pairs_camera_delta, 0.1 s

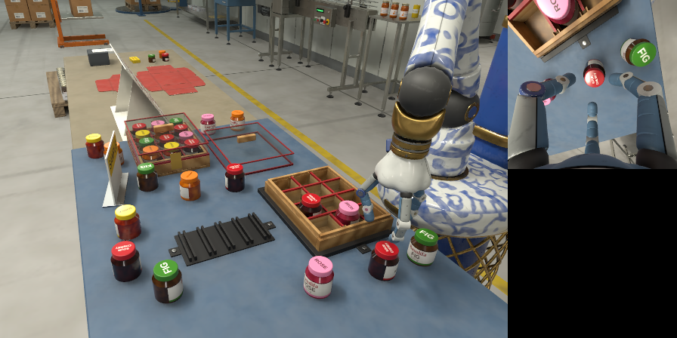R 252 99 696, -2 86 51, 82 31 -48, 57, tips 0 -37 147, 31 18 147, -32 18 146. Base. Camera 545, 2 -87 -49

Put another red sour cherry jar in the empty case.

position x=+2 y=+16 z=+1 rotation rx=-0.7 ry=+0.6 rz=+0.5 thumb thumb_x=+0 thumb_y=-1 thumb_z=+0 index index_x=+1 index_y=+1 index_z=+0 middle middle_x=+0 middle_y=+0 middle_z=+0 | base forward=+0 left=+0 turn_left=+0.0
